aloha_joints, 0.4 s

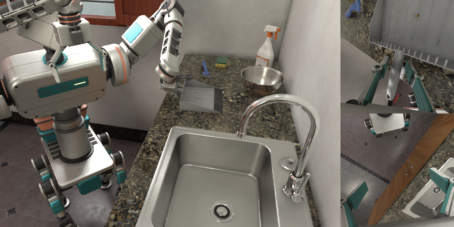R joints 161 2 -93 69 -89 135 -157, 441 27 1216, 0 0 -100, 0 100 0, 144. L joints 6 133 8 133 -107 124 43, 310 503 947, -46 49 -74, 51 -54 -67, 43. Torso joints 158. Camera 1287 -164 1624, -69 45 -57, 54 84 0
[0.100, 2.319, 0.144, 2.321, -1.867, 2.171, 0.753, 0.30, 2.811, 0.036, -1.624, 1.205, -1.554, 2.361, -2.740, 1.00, 0.158]

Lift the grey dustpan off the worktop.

[0.100, 2.316, 0.141, 2.324, -1.871, 2.168, 0.758, 0.02, 2.811, 0.035, -1.624, 1.205, -1.555, 2.361, -2.740, 1.00, 0.158]
